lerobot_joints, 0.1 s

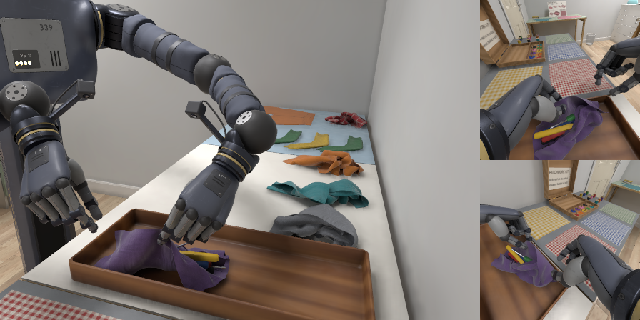R joints 48 31 -66 116 14 -87 109, 545 -58 117, 27 41 -87, 86 -51 2, 12, tips 15 27 124, 15 66 125, 6 43 74, -10 41 65, -21 39 59. L joints 72 19 -81 47 126 -58 -31, 633 19 98, -39 -40 -83, -64 77 -7, 0, tips 15 -40 123, 17 -53 124, 7 -45 63, -10 -43 56, -22 -42 51. Torso joints 659. Base. Camera 1056 -220 401, -69 64 -34, 67 74 4
{"right_j1.pos": 48.3, "right_j2.pos": 31.2, "right_j3.pos": -65.5, "right_j4.pos": 116.3, "right_j5.pos": 14.1, "right_j6.pos": -87.0, "right_j7.pos": 108.9, "right_grip.pos": 13, "right_thumb_x.pos": 15.1, "right_thumb_y.pos": 27.1, "right_thumb_z.pos": 124.2, "right_index_x.pos": 15.2, "right_index_y.pos": 65.9, "right_index_z.pos": 125.2, "right_middle_x.pos": 6.1, "right_middle_y.pos": 43.3, "right_middle_z.pos": 74.2, "right_ring_x.pos": -10.2, "right_ring_y.pos": 40.8, "right_ring_z.pos": 64.5, "right_little_x.pos": -21.5, "right_little_y.pos": 39.1, "right_little_z.pos": 59.2, "left_j1.pos": 71.6, "left_j2.pos": 18.6, "left_j3.pos": -80.9, "left_j4.pos": 46.8, "left_j5.pos": 125.5, "left_j6.pos": -57.9, "left_j7.pos": -30.9, "left_grip.pos": 0, "left_thumb_x.pos": 15.4, "left_thumb_y.pos": -40.3, "left_thumb_z.pos": 122.9, "left_index_x.pos": 16.6, "left_index_y.pos": -52.8, "left_index_z.pos": 124.1, "left_middle_x.pos": 6.6, "left_middle_y.pos": -45.1, "left_middle_z.pos": 63.0, "left_ring_x.pos": -10.0, "left_ring_y.pos": -43.0, "left_ring_z.pos": 55.9, "left_little_x.pos": -21.8, "left_little_y.pos": -41.5, "left_little_z.pos": 51.1, "t1.pos": 658.8, "forward.pos": 0.0, "left.pos": 0.0, "turn_left.pos": 0.0}

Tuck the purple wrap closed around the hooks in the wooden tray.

{"right_j1.pos": 48.7, "right_j2.pos": 28.0, "right_j3.pos": -65.2, "right_j4.pos": 114.4, "right_j5.pos": 11.7, "right_j6.pos": -89.6, "right_j7.pos": 111.5, "right_grip.pos": 13, "right_thumb_x.pos": 15.3, "right_thumb_y.pos": 26.8, "right_thumb_z.pos": 124.2, "right_index_x.pos": 15.0, "right_index_y.pos": 66.1, "right_index_z.pos": 125.2, "right_middle_x.pos": 5.7, "right_middle_y.pos": 43.3, "right_middle_z.pos": 74.7, "right_ring_x.pos": -10.2, "right_ring_y.pos": 40.7, "right_ring_z.pos": 66.0, "right_little_x.pos": -20.5, "right_little_y.pos": 39.3, "right_little_z.pos": 59.2, "left_j1.pos": 71.6, "left_j2.pos": 18.6, "left_j3.pos": -80.9, "left_j4.pos": 46.8, "left_j5.pos": 125.5, "left_j6.pos": -57.9, "left_j7.pos": -30.9, "left_grip.pos": 0, "left_thumb_x.pos": 16.3, "left_thumb_y.pos": -52.4, "left_thumb_z.pos": 118.4, "left_index_x.pos": 18.5, "left_index_y.pos": -40.8, "left_index_z.pos": 119.1, "left_middle_x.pos": 6.6, "left_middle_y.pos": -45.1, "left_middle_z.pos": 62.9, "left_ring_x.pos": -10.1, "left_ring_y.pos": -43.3, "left_ring_z.pos": 55.7, "left_little_x.pos": -21.2, "left_little_y.pos": -40.8, "left_little_z.pos": 51.4, "t1.pos": 658.8, "forward.pos": 0.0, "left.pos": 0.0, "turn_left.pos": 0.0}
